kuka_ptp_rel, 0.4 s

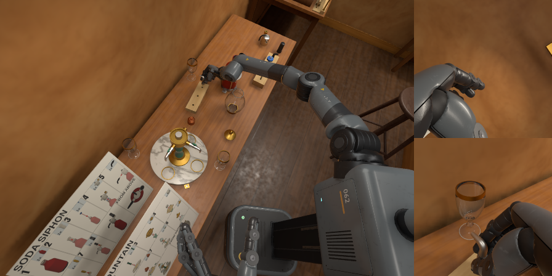R joints 11 75 -24 49 -109 28 -112, 536 -715 87, 47 14 -87, 19 -98 -6, 6, tips 17 35 123, 24 57 125, 6 59 125, -13 42 59. L joints 31 49 7 130 -114 50 -76, 477 53 616, 20 -98 7, -98 -20 -2, 96, tips 17 13 122, 29 -106 123, 6 -107 125, -18 -107 121. Torso joints 726. Base. Camera 537 83 1012, -5 -44 -90, -99 -9 10

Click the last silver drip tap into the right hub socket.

R: PTP_REL {A1 5.17, A2 3.55, A3 2.51, A4 2.51, A5 3.05, A6 25.93, A7 13.18}
R: GRIP(0.0)
R: SET_thumb({thumb_x 1.6, thumb_y 11.6, thumb_z -5.3})
R: SET_index({index_x 0.0, index_y -6.4, index_z -3.1})
R: SET_middle({middle_x 0.0, middle_y -5.5, middle_z -3.3})
R: SET_ring({ring_x 0.0, ring_y 0.8, ring_z -1.8})
L: PTP_REL {A1 -0.13, A2 -0.08, A3 -0.17, A4 0.14, A5 -0.26, A6 -0.10, A7 0.07}
SET_torso({t1 1.5})
